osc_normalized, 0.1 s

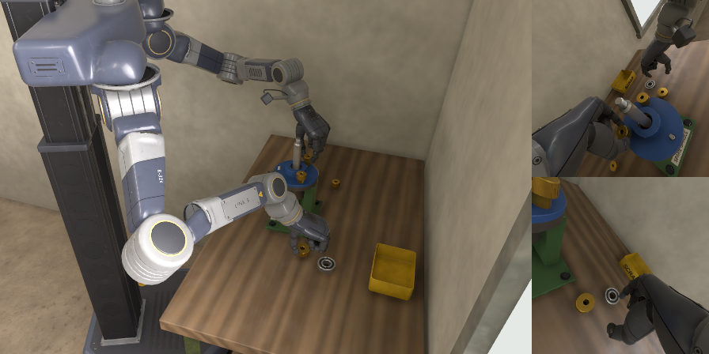R 460 -247 71, 0 -1 -100, 100 0 0, 32, tips 15 14 124, 15 79 125, 6 43 74, -10 40 66, -21 39 59. L 495 -6 191, 0 0 -100, -58 81 0, 9, tips 14 -30 124, 15 -64 126, 7 -44 69, -10 -40 61, -21 -40 55. Base. Camera 249 -970 821, 11 81 -58, 99 -12 2

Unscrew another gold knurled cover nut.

[0.000, 0.000, 0.000, 0.000, 0.000, 0.000, 0.33, 0.000, 0.000, 0.000, 0.000, 0.000, 0.000, 0.000, 0.000, 0.000, 0.000, 0.000, 0.000, 0.000, 0.000, 0.000, 0.002, -0.002, 0.000, 0.001, -0.006, 0.296, 1.00, 0.000, 0.000, 0.000, 0.000, 0.000, 0.000, 0.000, 0.000, -0.011, 0.000, -0.006, -0.009, -0.002, -0.006, -0.012, 0.000, 0.000, 0.000]
